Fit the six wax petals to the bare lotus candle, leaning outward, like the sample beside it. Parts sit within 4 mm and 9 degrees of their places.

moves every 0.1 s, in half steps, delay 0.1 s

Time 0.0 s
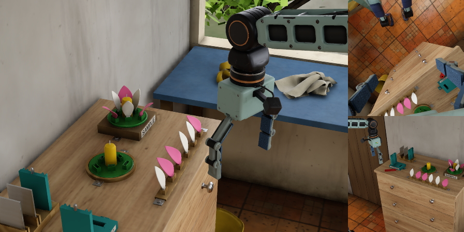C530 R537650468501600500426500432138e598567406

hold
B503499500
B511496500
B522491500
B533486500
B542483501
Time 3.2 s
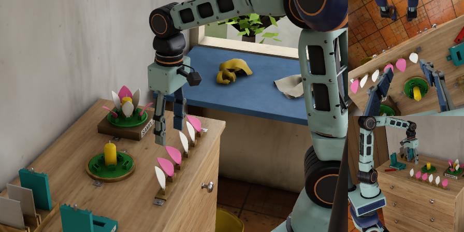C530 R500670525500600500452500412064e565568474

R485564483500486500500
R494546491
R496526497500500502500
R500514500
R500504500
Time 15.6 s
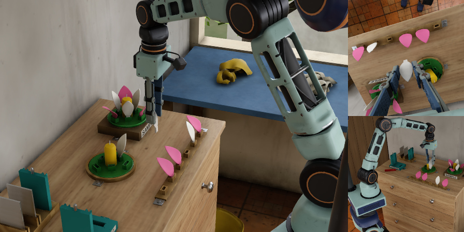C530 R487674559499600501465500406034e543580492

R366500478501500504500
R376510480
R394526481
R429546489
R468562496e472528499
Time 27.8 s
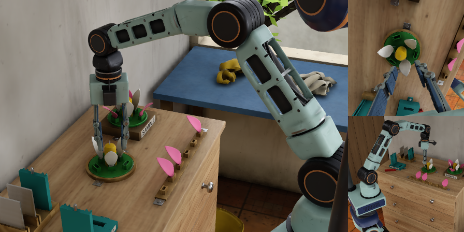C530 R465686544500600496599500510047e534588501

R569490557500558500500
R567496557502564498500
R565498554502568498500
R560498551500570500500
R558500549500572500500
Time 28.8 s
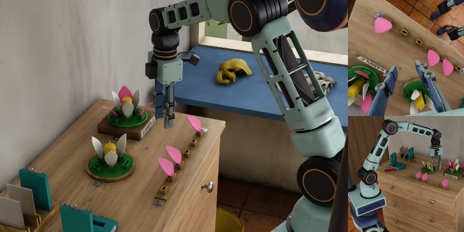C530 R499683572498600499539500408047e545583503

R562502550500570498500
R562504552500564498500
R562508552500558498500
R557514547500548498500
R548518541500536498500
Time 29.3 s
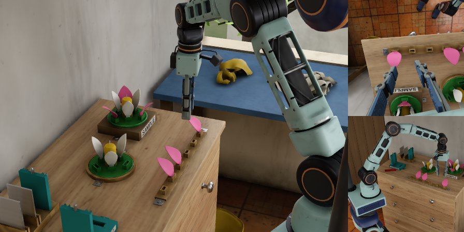C530 R514684585499600500484500401047e546585508

R532522528500522500500
R518524515500510500500
R508518503
R502508500
R500500500502500500500
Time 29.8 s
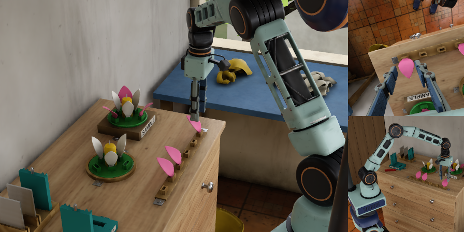C530 R522690591500600499465499406047e546588513

hold
hold
R500508500
R500516500
R498524502
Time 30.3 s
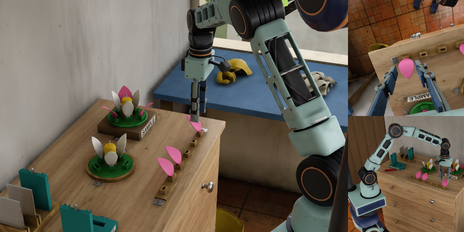C530 R522691591500600500465500406047e546588513

R498530502
R500530500
R500526498
R500518500
R500510500e490506500
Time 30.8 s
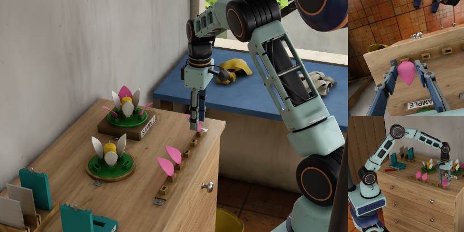C530 R522698591500600500465500406047e545590515

R500504500e490504498
Re496502499
hold
hold
R500500500500500500496
hold
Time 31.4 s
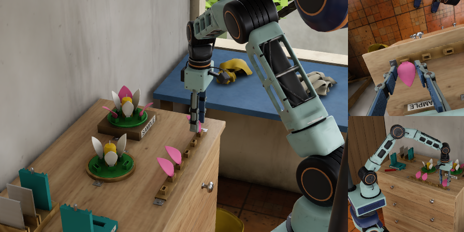C530 R522699591500600500465500406048e543591515

R500498500
hold
R500498500
R500490500
R500478500
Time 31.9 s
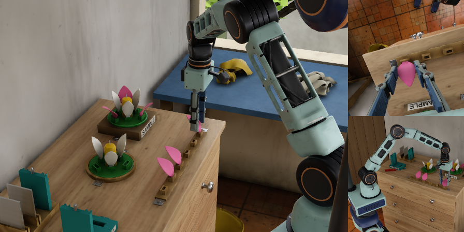C530 R522699591500600500465500406044e543591515

R496458497500502500500
R485444493500504500500
R453458479500516500500
R419478465500530500500
R398492455500542500500
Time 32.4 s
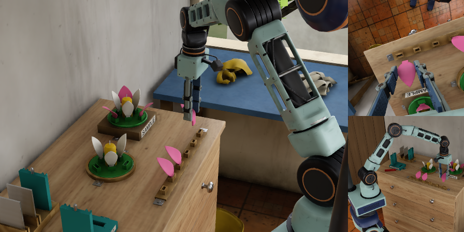C530 R515688588499600500457500410044e544588511

R395496453502552502500
R395498453502558502500
R396500455502560502500
R398502455502560502500
R399502453502560502500
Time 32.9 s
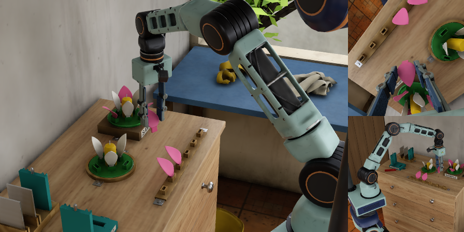C530 R489687577500600502422501438044e531592502

R398502455502554502500e446538472
R406506459502544502500e449540479
R423512466500530500500e460538487
R440516473500520502500
R466522486500510502500
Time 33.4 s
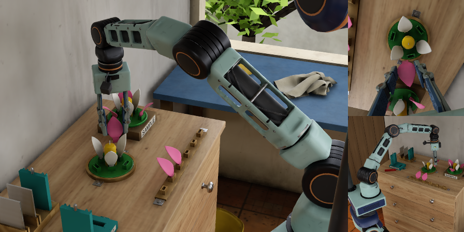C530 R463688565501600504402502478044e517602496

R491522496
R500514502
hold
R502500500
hold
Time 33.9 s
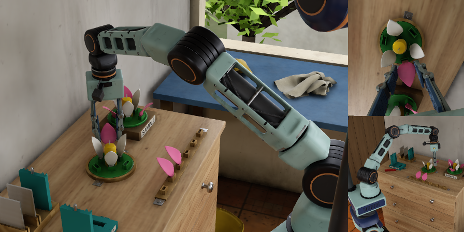C530 R458693563500600504401501483044e515605496

hold
hold
R500502500502500500500
R500504500502502500500
R498508500
R498512500
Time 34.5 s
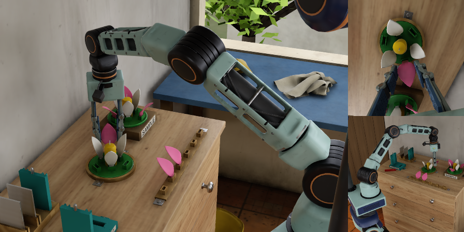C530 R459693563500600505401501484044e515604495

R500516500
R500516500
R500514500
R500512500
hold
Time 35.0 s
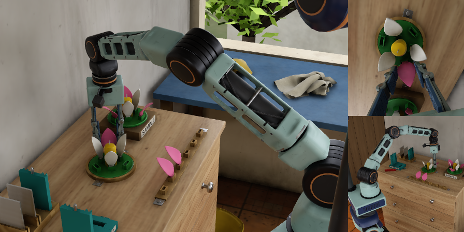C530 R458697563500600505401501484044e514606496

hold
hold
hold
R502500500500500500503
hold
R500500500
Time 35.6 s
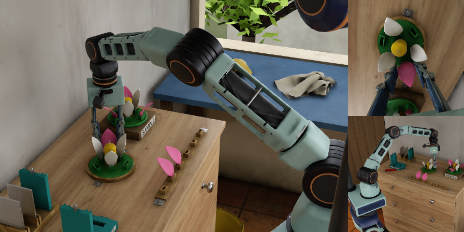C530 R459698563500600505401501484046e514606496

R498498500
R498490500
R500480500
R502460500
R506444499500498500500
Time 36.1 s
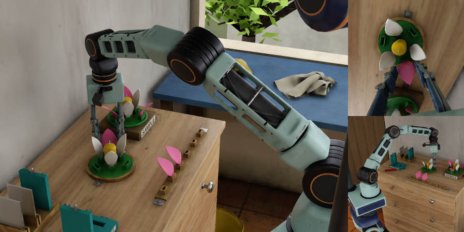C530 R458695563500600505401501484047e515605495

R526436492500486500500
R550442484498472500500
R573464479498458500500
R586486475498444498500
R590498473496436497500
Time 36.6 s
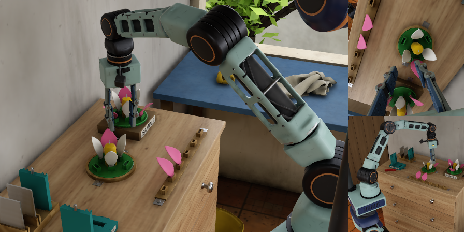C530 R471681560498600504409500459047e524592492

R588500473496434497500
R588500475497434495500
R588500473499436496500
R588504475498444498500e558466482
R583510476498454498500
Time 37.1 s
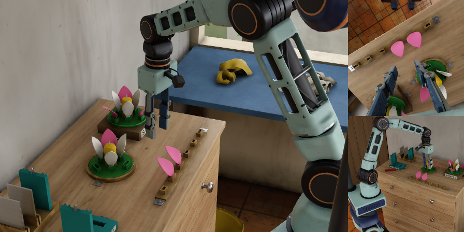C530 R495681553499600501449500414047e543578487

R556526484499472496500
R528544493499488496500
R508544499
R502528500
R500512498
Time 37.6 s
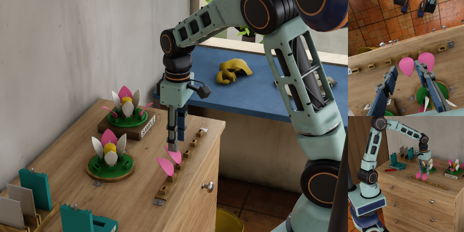C530 R506690550500600500465500406047e549575486

hold
hold
hold
R500506500
R502514500
R502522500500500502500
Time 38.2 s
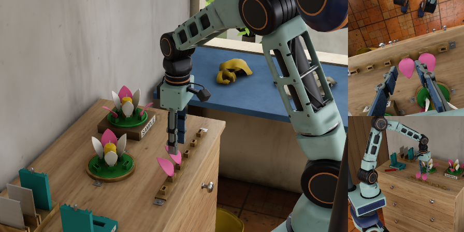C530 R506691549500600500465500406047e548576487

R500526500
R500526500
R500522500
R500514500
R500508500
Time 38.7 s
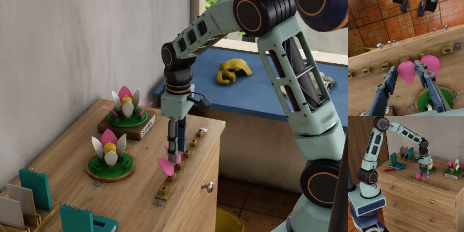C530 R506698549500600500465500406047e546577489

hold
hold
hold
R500500500500500500497
R500498500
hold
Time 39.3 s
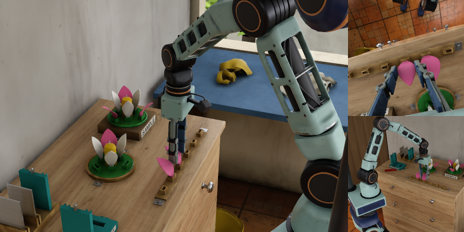C530 R506698549499600500465500406044e545577489

hold
R500494500
R500486500
R500468500
R500446500
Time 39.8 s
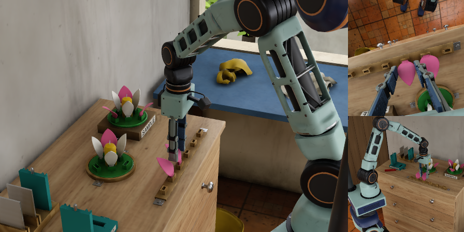C530 R506696549499600500465500406044e546577488

R484430497500492500500
R456426494500480500500
R426438491502464500500
R403458487502450500500
R395478485500442502500
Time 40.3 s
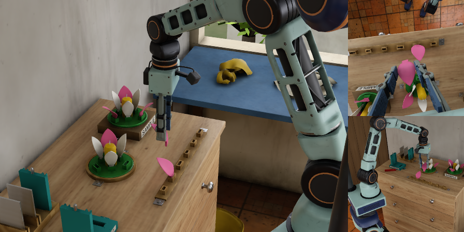C530 R495678548499600501485501401044e549575485

R393492485500438502500
R393500485501436504500
R393508485501438504500e444540516
R399518486499442504500e440546520
R403530487499450504500
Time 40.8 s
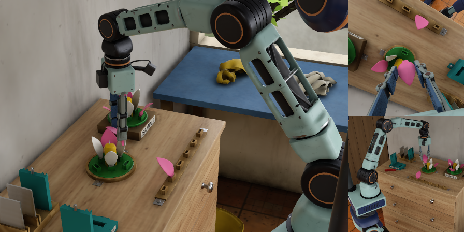C530 R465678544497600499542501409044e535584490

R421544490499462504500
R448556493500476502500
R476552498502488502500
R492538499
R500520500
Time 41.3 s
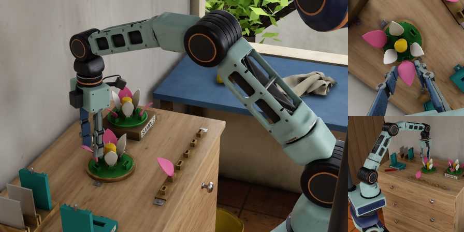C530 R450689542497600498564501423044e523595495

R500508500
hold
hold
R502500498498502500500
R502502498498502498500
R500504500498502498500
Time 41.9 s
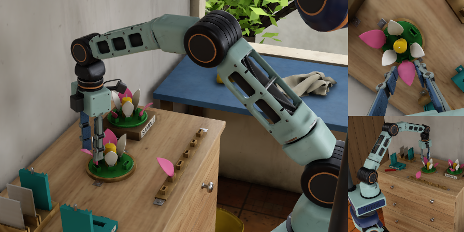C530 R450692542496600498564501423044e523596496

R498506500
R500508500
R500512500
R500516500
R500516500
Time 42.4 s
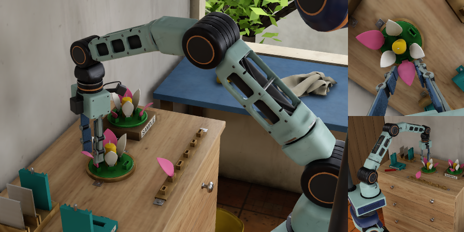C530 R450694541497600497563500422044e522597496

R500514500
R500512500
hold
hold
hold
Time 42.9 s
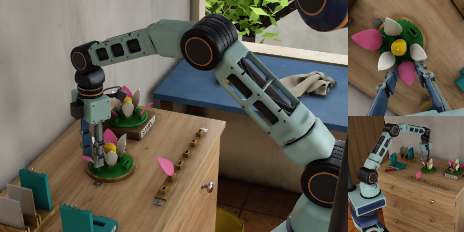C530 R450697541497600497563500422044e521598496

R500502500500500500503
R500500500
hold
hold
R500494500
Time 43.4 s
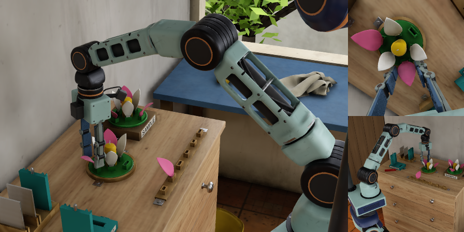C530 R450697541497600497563500422047e521598496

R500486500
R500472500
R502456500
R516444499500508500500
R541440495500520498500
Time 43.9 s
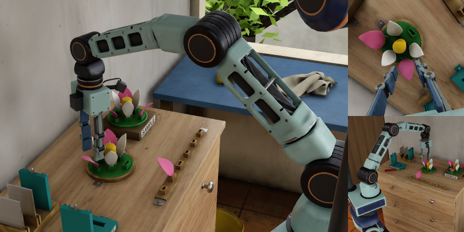C530 R451689541497600497562500422047e523596496

R567452492500536498500
R583472490500550498500
R594488488500556498500
R594498488501560496500
R594500488499562496500
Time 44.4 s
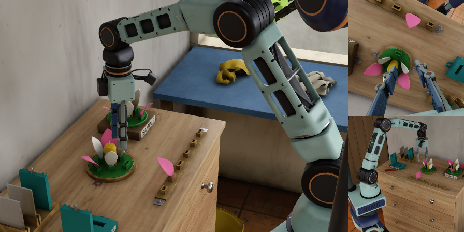C530 R469681539497600499531500405047e536582488

R593500490499560496500e549468466
R591504490499556496500
R586512487499550496500
R568524492500538498500
R549536497500524498500
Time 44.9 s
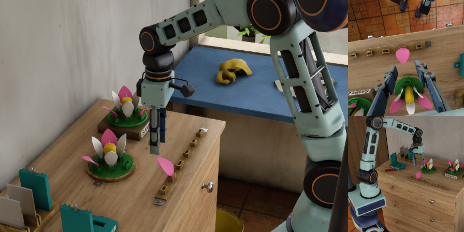C530 R494682536499600500477500403047e551573480

R529538497498512498500
R510530500498504498500
R502518500500502498500
R500508500
hold
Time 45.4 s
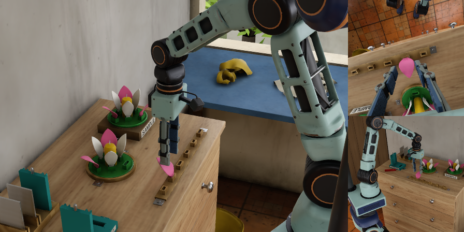C530 R501690535500600500465500406047e551573480

hold
R500508498500498500500
R500516498
R500526498
R498530500
R500530500
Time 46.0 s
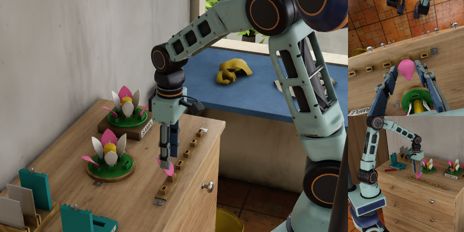C530 R501692535500600500465500406047e550574481

R500526500
R500518500
R500510500
R500504500
R500502500
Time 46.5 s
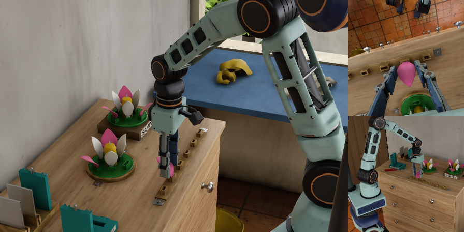C530 R501699535500600500465500406047e547575482

hold
hold
R500498500500500500496
hold
R500498500
hold
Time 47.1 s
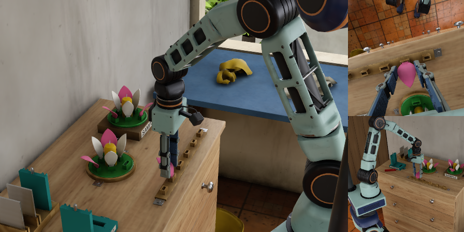C530 R501699535500600500465500406044e547575482

R500498500
R500490500
R500478500
R500460500500502500500
R496448501500508500500
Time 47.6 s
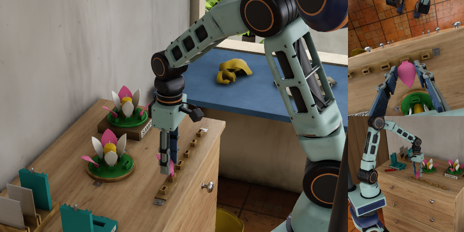C530 R501696535500600500465500406044e548574482

R485458505500532502500
R474478510500558502500
R472492511500572500500
R474496510500576500500e467512490
R476498508500580502500
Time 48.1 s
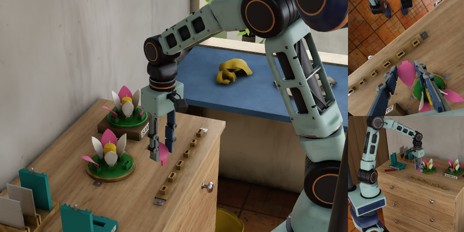C530 R496688537500600501428500431044e548574480

R476498508500580502500
R480498509500580500500
R480500509502580500500
R478500508502580500500
R479500506500580500500
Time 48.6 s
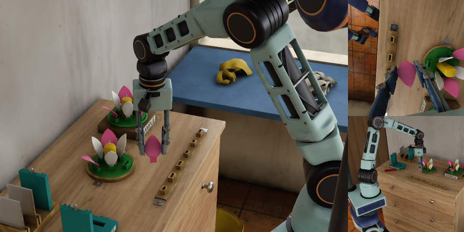C530 R490688539500600502400500500044e540578477

R481500507500580500500e464520483
R480500509502580500500
R481500507502578500500
R480502509500580500500
R480502509500580500500
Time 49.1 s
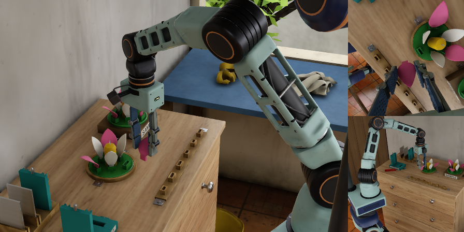C530 R485687541502600502423500563044e531583474

R478502508500580498500
R478502508500582498500
R476502510500580500500
R476504510500574500500e464534496
R476504508500568500500e466536498
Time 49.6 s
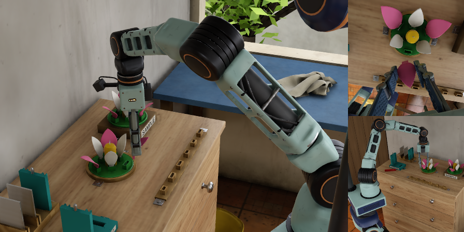C530 R478688544504600500495500600044e521591472

R476510508500556500500
R482514507500540500500
R489520504500524500500
R496522501
R500516500
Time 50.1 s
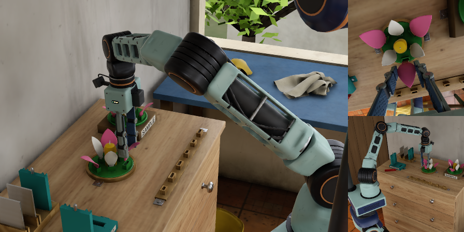C530 R473692545504600498534500594044e514599473

hold
hold
hold
R500500502502500502500
R500502502501500504500
R500506500
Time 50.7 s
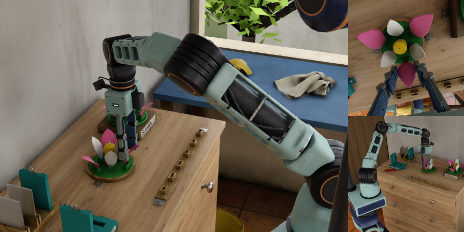C530 R473693546504600498534500594044e513600473

R500512500
R500516500
R502516500
R502514500
R500510500
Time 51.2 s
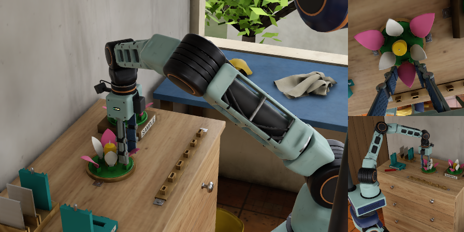C530 R473696546502600499534501594044e513600473

R500506500
hold
hold
R500500500500500500504
R500498500
